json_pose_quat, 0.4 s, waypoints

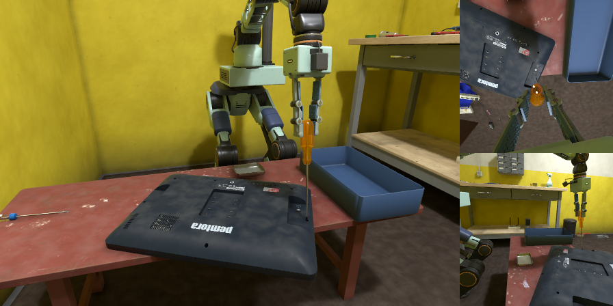R 752 -80 258, 16 -1 -99, -17 98 -4, 32. Camera 1342 -416 443, -91 22 -36, 24 97 -1
{"arm": {"position": [0.752, -0.080, 0.258], "rotation": [0.079, -0.088, 0.993, -0.014], "gripper": 0.032}}

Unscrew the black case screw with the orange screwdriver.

{"arm": {"position": [0.757, -0.090, 0.257], "rotation": [0.060, -0.515, 0.854, -0.047], "gripper": 0.000}}
